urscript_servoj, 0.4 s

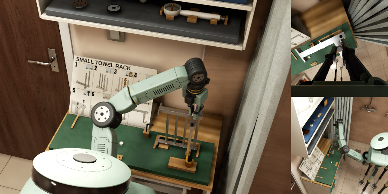R joints -19 122 70 77 67 107 -40, 695 -241 306, 15 -7 -99, -46 -89 -1, 16. Torso joints 609. Base. Camera -354 -265 1375, 71 15 -69, 22 -97 1
servoj([-0.3376, 2.1332, 1.2239, 1.3427, 1.1716, 1.8672, -0.7020])
rq_move(221)
set_torso([0.609])
set_base([0.000, 0.000, 0.0000])

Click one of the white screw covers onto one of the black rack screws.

servoj([-0.2962, 2.1096, 1.2594, 1.3063, 1.2041, 1.8350, -0.6751])
rq_move(236)
set_base([0.000, 0.000, 0.0001])
